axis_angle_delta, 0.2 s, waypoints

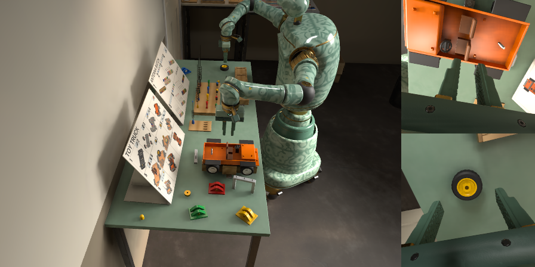R 463 -230 85, 0 0 -100, -2 100 0, 74. L 451 609 186, 0 2 -100, 100 -1 0, 22. Base. Camera 503 1560 1017, 5 -75 -66, -100 -7 0

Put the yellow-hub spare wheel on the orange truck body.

right position: 0.2 -0.2 -3.2; rotation: 0.00 0.01 1.00 3.5
left position: 0.0 0.0 0.0
